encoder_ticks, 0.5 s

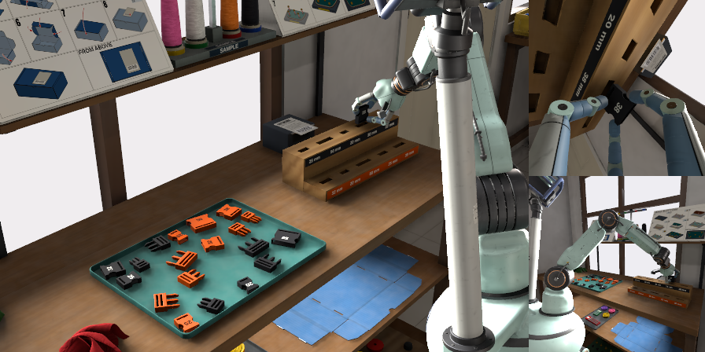R joints 46 29 92 76 36 -99, 532 -398 145, 72 -6 -69, 69 -4 72, 41, tips 0 -23 144, 29 12 146, -29 12 146. Torso joints 162. Base. Camera -492 1137 879, 61 -65 -46, -73 -68 -1
2576,2375,3098,2911,2455,926,41,0,-23,144,29,12,146,-29,12,146,162,0,0,2048

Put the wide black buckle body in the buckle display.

2582,2394,3093,2930,2475,896,26,0,-24,144,18,10,143,-18,11,143,162,0,0,2048
